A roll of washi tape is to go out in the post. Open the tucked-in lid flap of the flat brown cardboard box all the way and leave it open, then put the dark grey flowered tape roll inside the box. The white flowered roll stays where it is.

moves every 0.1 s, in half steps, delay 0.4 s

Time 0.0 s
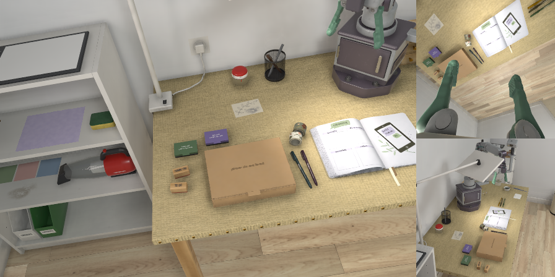C548 R569634437500600501577500437100

hold
R496508496506492503500
R490522493514480505500
R485532489519472506500
R484534488519470506500
R484534488521470506500
R484534488521470506500
R484534488521470506500
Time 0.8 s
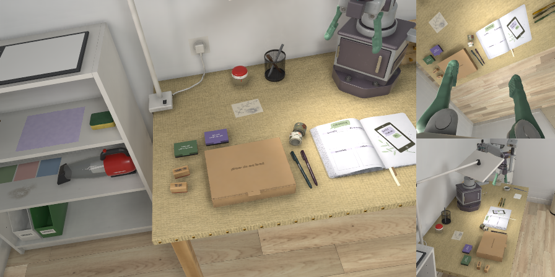C548 R567638436497600509584507447100

R484534488520470508500
R484536488521470506500
R481534488520470505500
R481534488520470505500
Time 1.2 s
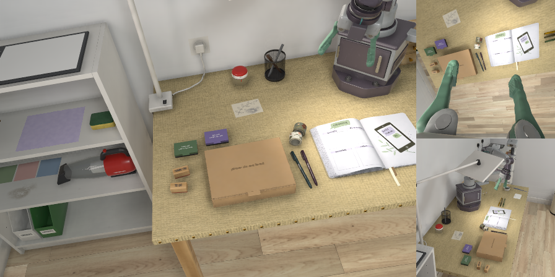C548 R564645433489597523593518469100

R481534488521470506500
R480534487521470506500
R480534487520472505500
R478536488521472503500
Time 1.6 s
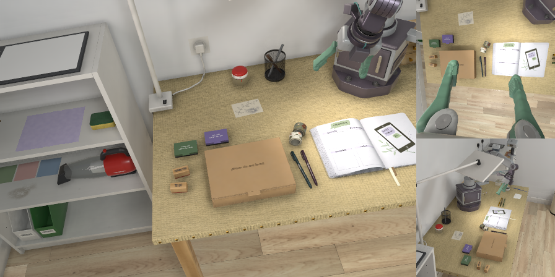C548 R560653431479591534597525495100

R478536488523470505500
R477536487523470505500
R477534487521470503500
R476536488521470503500
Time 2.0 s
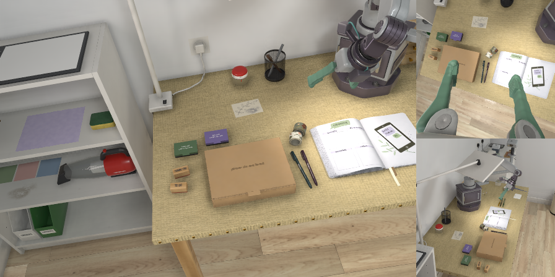C548 R555661428467584543594527520100

R476536488521470503500
R475536485521472503500
R474536484521472503500
R473536485523470502500
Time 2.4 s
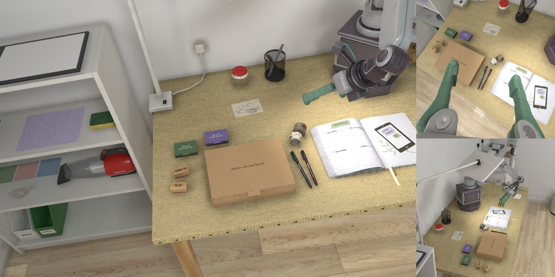C548 R550669426455575548586523545100

R474536487523470502500
R474538487521470501500
R473538485521470501500
R473538485521470501500
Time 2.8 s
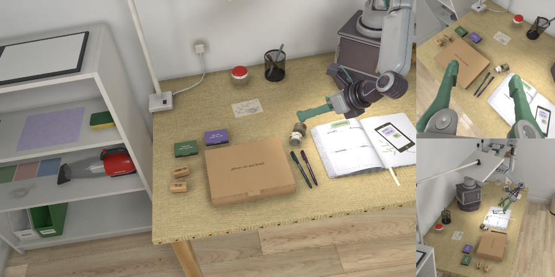C548 R545677423443566549574515566100

R471540484521470501500
R471540484521470501500
R471540484521470501500
R473540485520470499500
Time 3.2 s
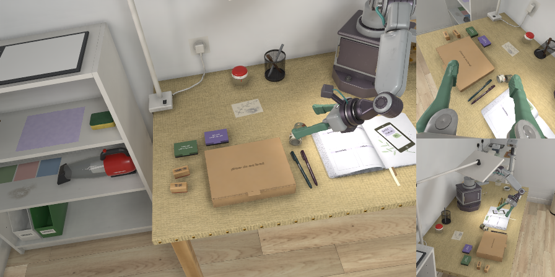C548 R539685420432558545557503582100

R471542484520468499500
R471544481521468498500
R471544481521468498500
R472544483518470498500
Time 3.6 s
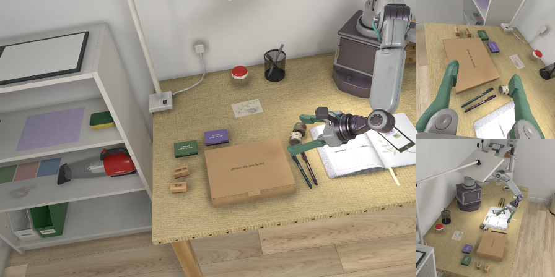C548 R532694416423551537537489592100

R471546484518468498500
R471544484517470497500
R473542485517472497500
R480530489511478497500
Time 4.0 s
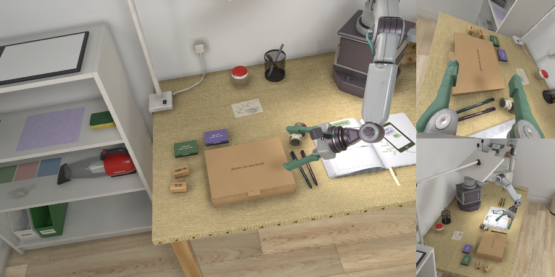C548 R526703413416548526515474595100

hold
R499502499
R501500499500500500500
hold
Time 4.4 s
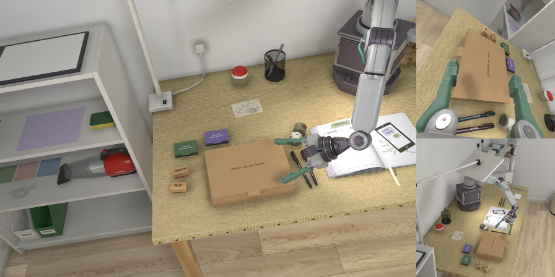C548 R521712410413547515495462592100

R501500501
hold
hold
R500502500
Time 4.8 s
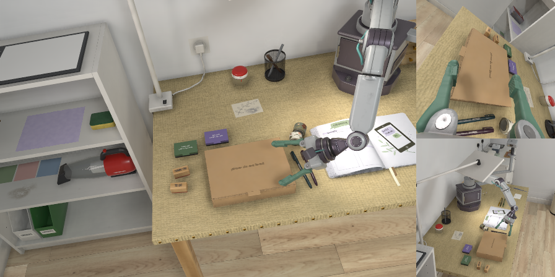C548 R520712410413547514494462592100

R501518499
R504534498
R506542500500502500500
R506542505
R509532517
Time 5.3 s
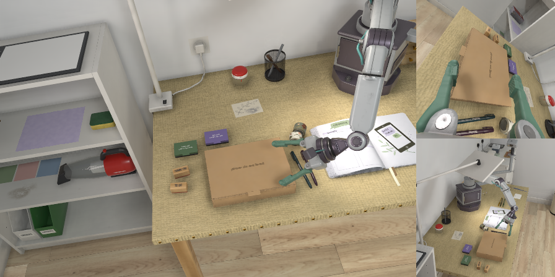C548 R521714410413548514494462592100

R512518528
R517508532
R514504529
R496506507500502500500
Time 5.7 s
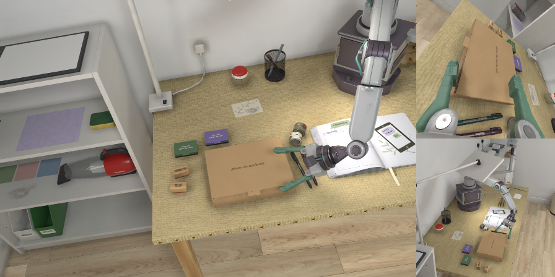C548 R522722411413547515495462592100

R476510488500504500500
R461510486
R459506489
R474504492500500500500
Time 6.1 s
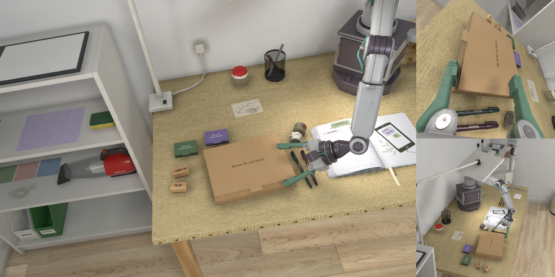C548 R524724416413547515495462593100

R491502497
hold
hold
hold
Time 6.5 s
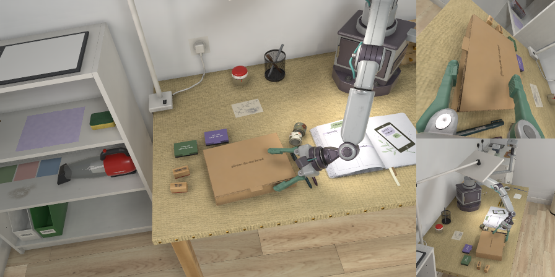C548 R517725413414547517497462592100

R489504498
R474508495501502499500
R469510495
R470510497
R467510497
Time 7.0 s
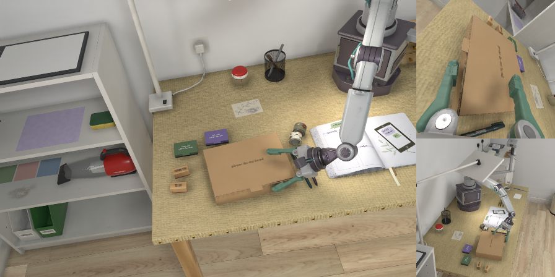C548 R516726413413547516497462593100

R466510496
R475506501
R486504506499500501500
R494506503486500498500
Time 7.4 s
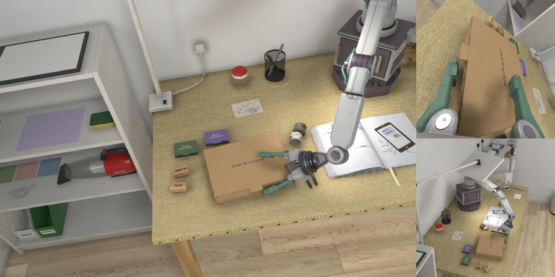C548 R509728413414548518497461592100

R499510501474500495500
R500508497473500494500
R503510494474500495500
R501508493473502494500
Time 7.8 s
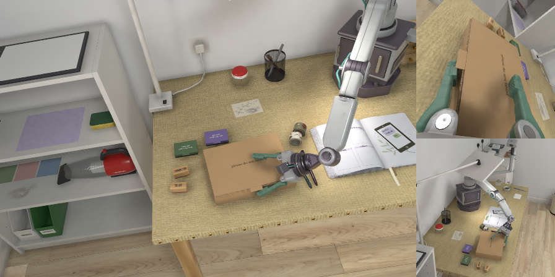C548 R505729413415549516497465594100

R501502493469502493500
R501496493466502493500
R500490497470502494500
R500478503479504497500
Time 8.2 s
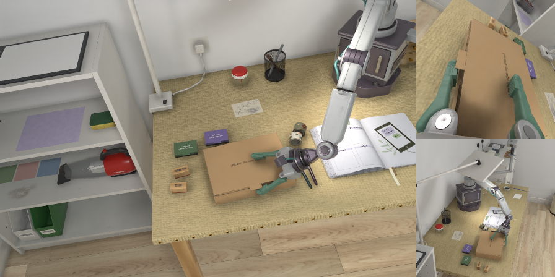C548 R505727413415552510496475597100

R499468507490504499500
R496474504497502500500
R497488500
hold
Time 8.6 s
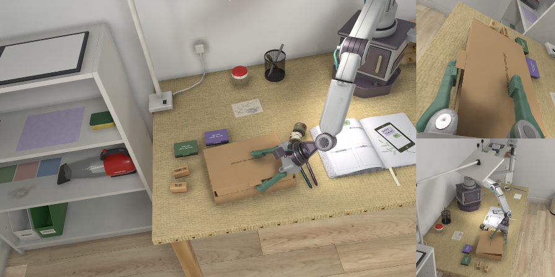C548 R505723413417555505495485599100

hold
R500474506497506503500
R501446514497514506500
R498424523496518507500
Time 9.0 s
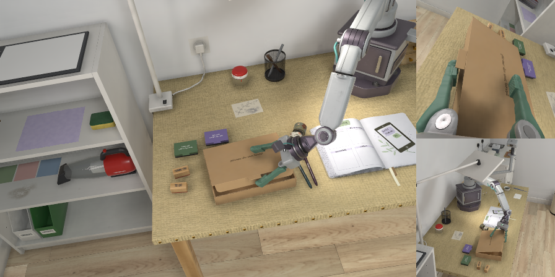C548 R505720414417555505496486599100

R497418533496518507500
R496418543496520507500
R495422550496522507500
R494428560495522509500
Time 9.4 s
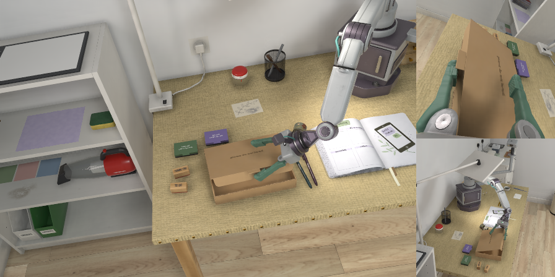C548 R505710416416553510505488599100

R493432567495522509500
R493442572496522507500
R493450578496522507500
R492460585496524510500
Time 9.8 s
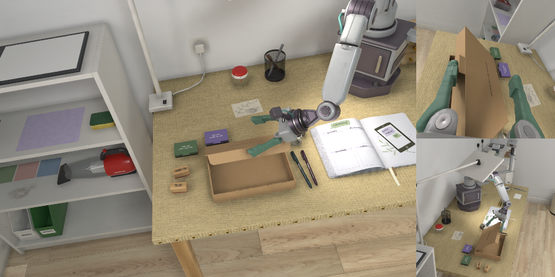C548 R504693427415549521520492598100

R492470588496524510500
R493482589496524507500
R493490589496524507500
R493500575497520506500
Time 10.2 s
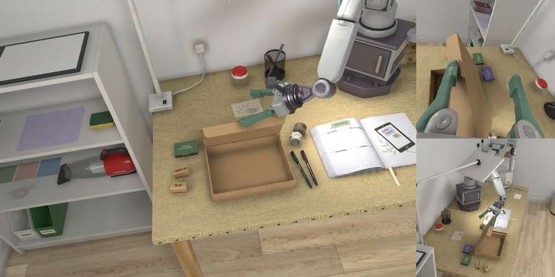C548 R502681444417544533536498593100

R492506558497516506500
R497506533
hold
hold
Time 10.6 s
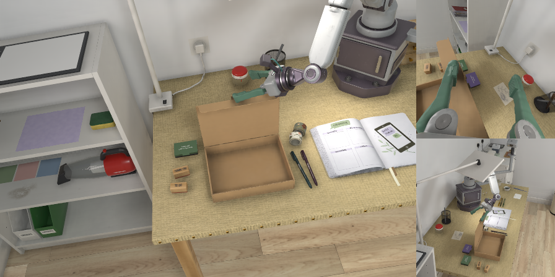C548 R501678462420541544550504587100

hold
R518488489497506497500
R537478480491512495500
R553478484483518495500
R563486493476524494500
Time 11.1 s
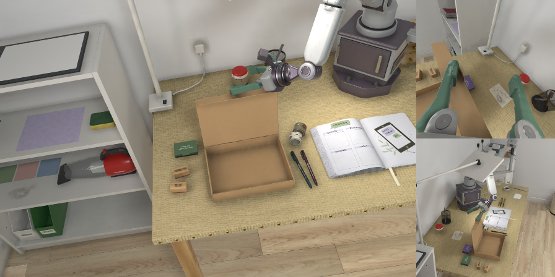C548 R500679466421540547553505585100

R568494498474526492500
R566500499474524492500
R565502500474524492500
R565504500473526491500
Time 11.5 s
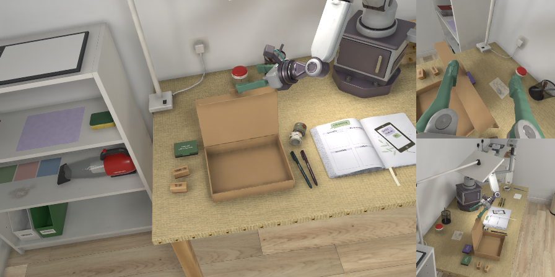C548 R509675463428547551562511578100

R565510500473526491500
R562516501473524491497
R559520501473524491500
R557526498474526490485
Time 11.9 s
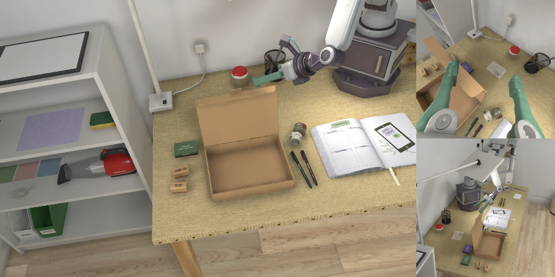C548 R524675463440561552576521562100

R549536497474526490500
R542542496473524488483
R534548496473524488500
R523554496476524488486
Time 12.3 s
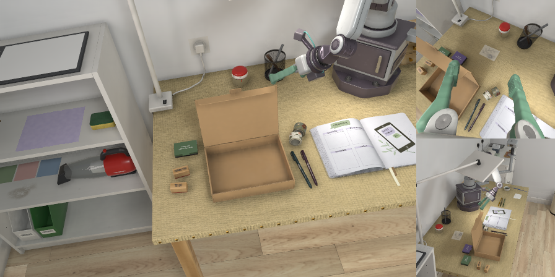C548 R537679463454574548587527542094

R513556495476524488500
R507556493473524488493
R501556493473524488500
R500556494474524487500
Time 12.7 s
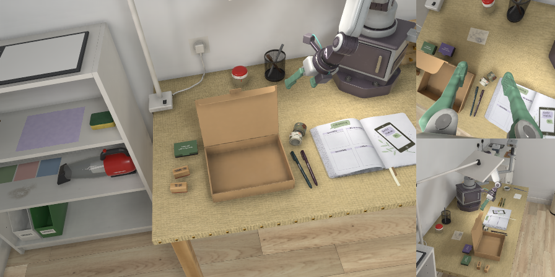C548 R546688462468586539594526520067

R497556494474524487500
R496552493476524488500
R496550493476524488500
R494550495476524488500
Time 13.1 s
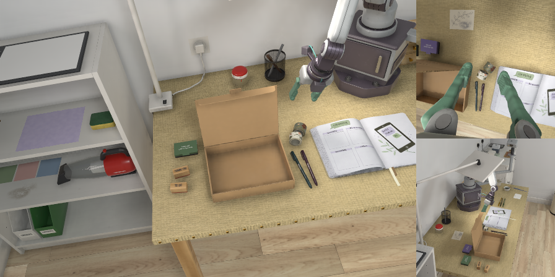C548 R547701461482595526598519497053

R496548496478522488500
R497544497484518491500
R499526499490510496500
hold
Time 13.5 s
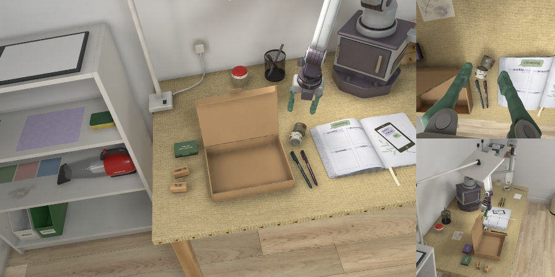C548 R546712459495599511597508477053

hold
hold
R500500500
hold
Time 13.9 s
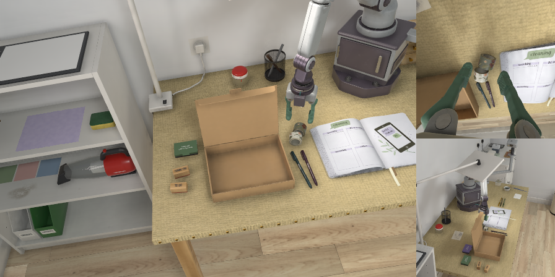C548 R545720459500600500594500466053

hold
R503522500
R504544501500498500500
R507558501
R506558500
R504552501
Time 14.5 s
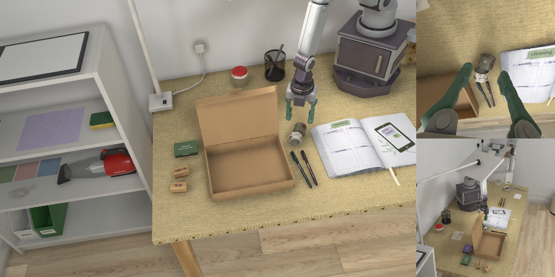C548 R546721459500600500594500466053

R501538501
R500522500
hold
hold
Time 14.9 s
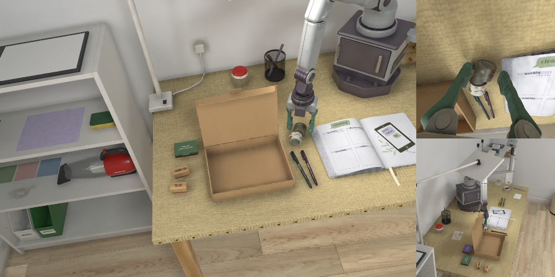C548 R547734459501600501594500467053

R500498500500500500484
hold
hold
hold
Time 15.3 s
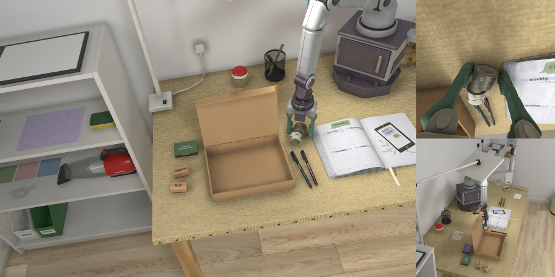C548 R547736459500600500594500467053

hold
R500500500500500500493
R500500500500500500504
hold
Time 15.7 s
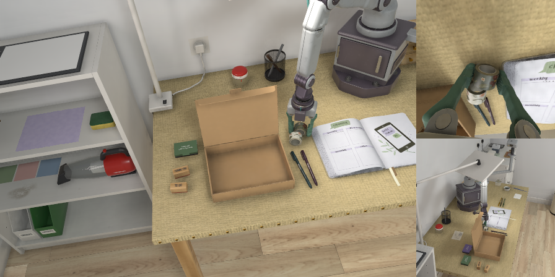C548 R547736459500600500594500467041

hold
hold
hold
R500482500
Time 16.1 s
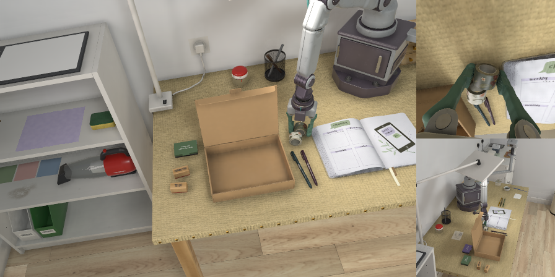C548 R547736459500600500594500467041

R499462499499500501500
R497446497
R496442496
R494450495
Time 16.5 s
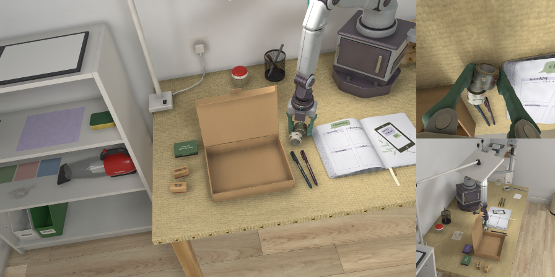C548 R547735459500600500594500467041

R494464495
R497480497
R499492499
hold
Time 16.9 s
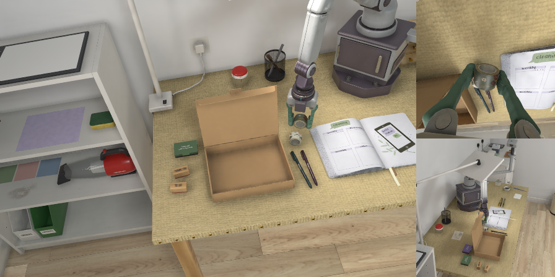C548 R546723458500600500594500467041

hold
R498500496500502500500
R492492479501508501500
R484484458504516501500
R476484434504524501500
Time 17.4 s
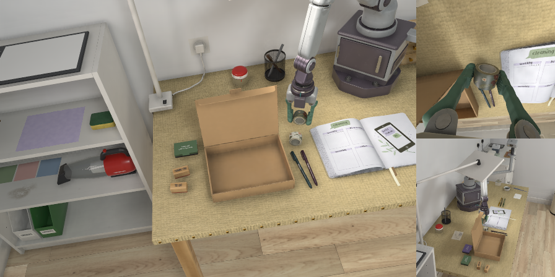C548 R545721458500600500594500467041

R466490419503530503500
R450494421503534503500
R437498430500536503500
R429508442497536503500
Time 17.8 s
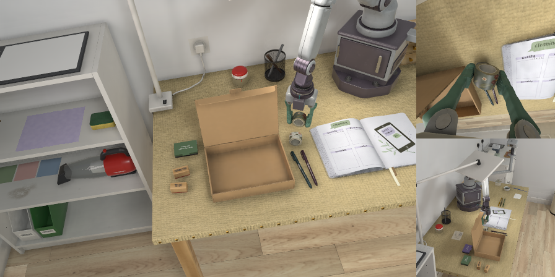C548 R543719452499600502591502459041

R427518452496534502500
R435530459494532500500
R441542464494532500500
R454554471494530500500
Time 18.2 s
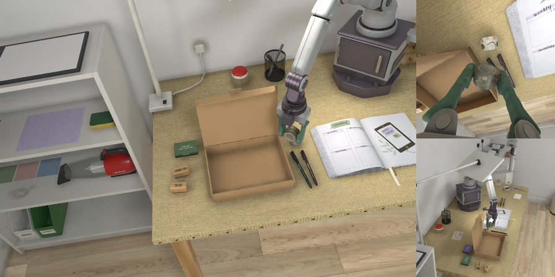C548 R532718435498600505577504437042

R468560479494526500500
R483552486494518500500
R491540495
R497524497
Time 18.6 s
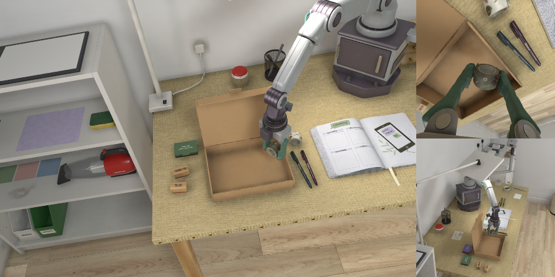C548 R518725427500600503560502420042

R499510499500502500500
hold
R500500500500500500500
R500500500500500500522
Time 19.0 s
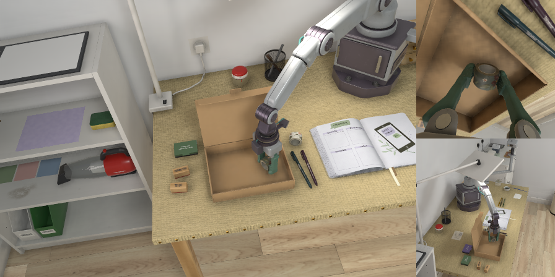C548 R515736425500600500551500414042

hold
hold
hold
hold
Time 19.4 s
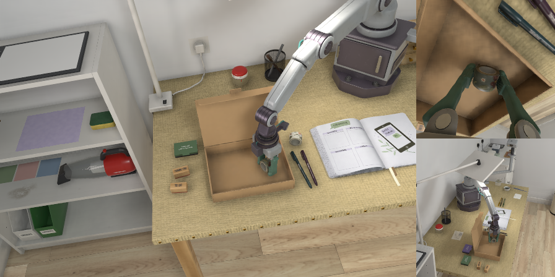C548 R515736425500600500550500414040

R500482500
R503456497
R505432491
R512420484
